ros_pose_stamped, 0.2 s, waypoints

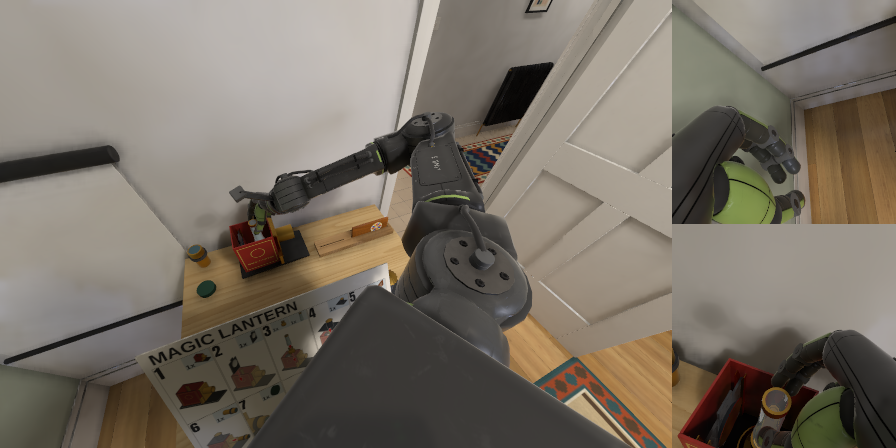R 527 -277 941, 25 36 -90, 88 -48 5, 36, tips 16 22 125, 24 72 125, 7 73 125, -10 41 61, -22 40 55. L 444 427 985, -17 1 -98, -98 9 17, 13, tips 15 -33 124, 24 -61 125, 6 -60 125, -10 -40 66, -22 -39 60. Base. Head -52 47. Camera 84 -76 1414, 41 -53 -74, -79 -61 0
right_pose: {position: {x: 0.5266, y: -0.2774, z: 0.9406}, orientation: {x: -0.835, y: -0.502, z: -0.205, w: 0.094}}
right_gripper: {position: 0.0356}
right_thumb: {thumb_x: 0.0157, thumb_y: 0.0215, thumb_z: 0.1246}
right_index: {index_x: 0.0236, index_y: 0.0717, index_z: 0.1255}
right_middle: {middle_x: 0.0067, middle_y: 0.0725, middle_z: 0.1251}
right_ring: {ring_x: -0.0098, ring_y: 0.0409, ring_z: 0.0613}
right_little: {little_x: -0.0220, little_y: 0.0404, little_z: 0.0550}
left_pose: {position: {x: 0.4439, y: 0.4272, z: 0.9847}, orientation: {x: 0.670, y: -0.737, z: -0.062, w: 0.061}}
left_gripper: {position: 0.0125}
left_thumb: {thumb_x: 0.0152, thumb_y: -0.0329, thumb_z: 0.1244}
left_index: {index_x: 0.0238, index_y: -0.0606, index_z: 0.1249}
left_middle: {middle_x: 0.0062, middle_y: -0.0603, middle_z: 0.1248}
left_ring: {ring_x: -0.0100, ring_y: -0.0401, ring_z: 0.0658}
left_little: {little_x: -0.0215, little_y: -0.0385, little_z: 0.0598}
base: {forward: 0.0000, left: 0.0000, turn_left: 0.000}
head: {pan: -0.915, tilt: 0.820}

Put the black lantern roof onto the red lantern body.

right_pose: {position: {x: 0.5215, y: -0.2831, z: 0.9606}, orientation: {x: -0.835, y: -0.502, z: -0.205, w: 0.094}}
right_gripper: {position: 0.0760}
right_thumb: {thumb_x: 0.0148, thumb_y: -0.0025, thumb_z: 0.1246}
right_index: {index_x: 0.0236, index_y: 0.0967, index_z: 0.1255}
right_middle: {middle_x: 0.0067, middle_y: 0.0965, middle_z: 0.1251}
right_ring: {ring_x: -0.0098, ring_y: 0.0409, ring_z: 0.0633}
right_little: {little_x: -0.0210, little_y: 0.0388, little_z: 0.0580}
left_pose: {position: {x: 0.4437, y: 0.4273, z: 0.9847}, orientation: {x: 0.670, y: -0.737, z: -0.063, w: 0.061}}
left_gripper: {position: 0.0129}
left_thumb: {thumb_x: 0.0152, thumb_y: -0.0327, thumb_z: 0.1242}
left_index: {index_x: 0.0236, index_y: -0.0614, index_z: 0.1249}
left_middle: {middle_x: 0.0062, middle_y: -0.0604, middle_z: 0.1247}
left_ring: {ring_x: -0.0101, ring_y: -0.0400, ring_z: 0.0655}
left_little: {little_x: -0.0213, little_y: -0.0385, little_z: 0.0597}
base: {forward: 0.0001, left: 0.0000, turn_left: 0.000}
